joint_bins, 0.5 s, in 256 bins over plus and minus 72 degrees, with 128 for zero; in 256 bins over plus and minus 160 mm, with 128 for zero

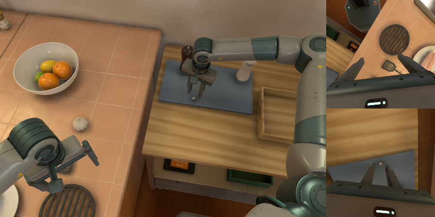R joints 99 55 -109 103 -87 78 -69, 590 -354 75, -1 0 -100, 90 44 -1, 38. L joints 105 45 -84 122 -72 98 -101, 482 200 258, 0 0 -100, 0 100 0, 128. Torso joints 679. Base. Camera 183 100 988, 40 -28 -87, -56 -83 1

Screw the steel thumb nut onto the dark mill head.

127 128 128 127 127 127 128 76 128 128 128 128 128 128 128 255 128 128 128 128
